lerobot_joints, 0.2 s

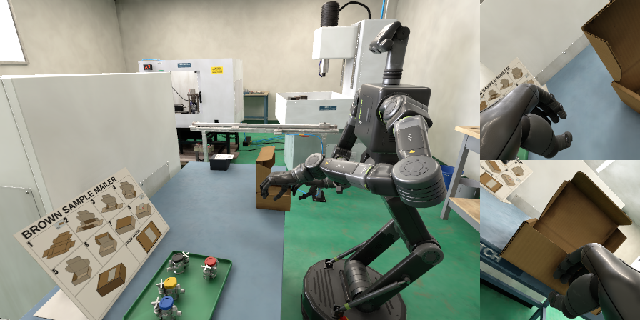R joints 13 13 -84 102 -59 -86 88, 325 34 831, 59 -2 -81, 81 -3 59, 20, tips 15 29 124, 21 64 125, 4 65 125, -13 66 121, -28 67 109. L joints 26 70 -53 125 10 -44 67, 438 267 944, 33 -6 -94, -93 16 -34, 22, tips 15 -29 124, 21 -65 125, 4 -66 125, -13 -66 122, -27 -68 110. Torso joints 377. Base. Camera 385 1133 1409, 18 -92 -34, -98 -19 -2
{"right_j1.pos": 13.3, "right_j2.pos": 12.9, "right_j3.pos": -83.6, "right_j4.pos": 101.8, "right_j5.pos": -58.7, "right_j6.pos": -85.6, "right_j7.pos": 88.4, "right_grip.pos": 21, "right_thumb_x.pos": 14.9, "right_thumb_y.pos": 29.2, "right_thumb_z.pos": 124.0, "right_index_x.pos": 21.0, "right_index_y.pos": 64.4, "right_index_z.pos": 125.2, "right_middle_x.pos": 3.9, "right_middle_y.pos": 64.8, "right_middle_z.pos": 124.9, "right_ring_x.pos": -12.5, "right_ring_y.pos": 65.8, "right_ring_z.pos": 121.4, "right_little_x.pos": -27.5, "right_little_y.pos": 67.3, "right_little_z.pos": 109.4, "left_j1.pos": 25.9, "left_j2.pos": 70.3, "left_j3.pos": -52.5, "left_j4.pos": 125.1, "left_j5.pos": 9.6, "left_j6.pos": -44.3, "left_j7.pos": 66.7, "left_grip.pos": 23, "left_thumb_x.pos": 15.4, "left_thumb_y.pos": -28.6, "left_thumb_z.pos": 124.3, "left_index_x.pos": 20.8, "left_index_y.pos": -64.6, "left_index_z.pos": 125.2, "left_middle_x.pos": 3.9, "left_middle_y.pos": -66.2, "left_middle_z.pos": 125.0, "left_ring_x.pos": -12.5, "left_ring_y.pos": -65.9, "left_ring_z.pos": 121.9, "left_little_x.pos": -27.3, "left_little_y.pos": -67.7, "left_little_z.pos": 109.5, "t1.pos": 376.7, "forward.pos": 0.0, "left.pos": 0.0, "turn_left.pos": 0.0}

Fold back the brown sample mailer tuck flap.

{"right_j1.pos": 14.9, "right_j2.pos": 12.6, "right_j3.pos": -81.8, "right_j4.pos": 100.3, "right_j5.pos": -56.7, "right_j6.pos": -83.6, "right_j7.pos": 88.3, "right_grip.pos": 22, "right_thumb_x.pos": 15.0, "right_thumb_y.pos": 29.0, "right_thumb_z.pos": 124.0, "right_index_x.pos": 21.7, "right_index_y.pos": 64.5, "right_index_z.pos": 125.3, "right_middle_x.pos": 3.8, "right_middle_y.pos": 64.9, "right_middle_z.pos": 124.9, "right_ring_x.pos": -12.5, "right_ring_y.pos": 65.8, "right_ring_z.pos": 121.3, "right_little_x.pos": -27.9, "right_little_y.pos": 66.9, "right_little_z.pos": 109.4, "left_j1.pos": 25.7, "left_j2.pos": 70.2, "left_j3.pos": -52.5, "left_j4.pos": 125.1, "left_j5.pos": 9.3, "left_j6.pos": -44.3, "left_j7.pos": 66.9, "left_grip.pos": 15, "left_thumb_x.pos": 15.4, "left_thumb_y.pos": -30.6, "left_thumb_z.pos": 123.3, "left_index_x.pos": 20.8, "left_index_y.pos": -63.6, "left_index_z.pos": 125.2, "left_middle_x.pos": 3.9, "left_middle_y.pos": -65.2, "left_middle_z.pos": 125.0, "left_ring_x.pos": -12.6, "left_ring_y.pos": -65.8, "left_ring_z.pos": 121.9, "left_little_x.pos": -27.3, "left_little_y.pos": -66.8, "left_little_z.pos": 109.5, "t1.pos": 376.7, "forward.pos": 0.1, "left.pos": 0.1, "turn_left.pos": 0.0}
